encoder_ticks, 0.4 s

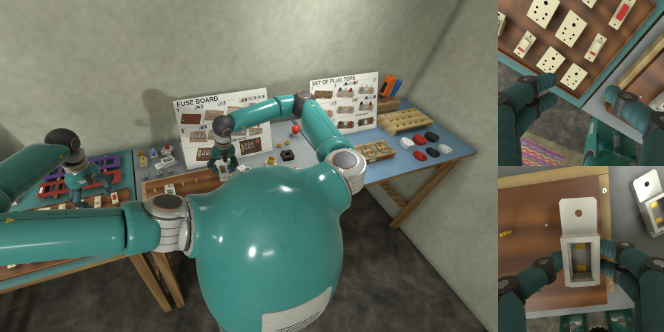R joints 95 33 -78 111 -95 86 12, 361 11 103, 9 -1 -100, -8 -100 1, 29, tips 0 -23 145, 12 23 146, -12 23 146. L joints 77 116 -73 124 -74 78 -32, 298 443 173, 1 1 -100, 54 -84 0, 49, tips 0 34 146, 12 -33 147, -12 -33 147. Torso joints 484. Base. Camera -309 201 856, 63 -28 -72, -35 -93 6
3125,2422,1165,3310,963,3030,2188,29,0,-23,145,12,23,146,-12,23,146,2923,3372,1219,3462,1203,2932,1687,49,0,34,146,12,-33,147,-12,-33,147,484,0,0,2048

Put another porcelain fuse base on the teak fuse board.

3161,2246,1159,3162,954,3028,2184,15,0,10,129,12,-2,136,-12,-5,135,2923,3371,1219,3462,1203,2932,1688,49,0,34,146,12,-33,147,-12,-33,147,484,0,0,2048
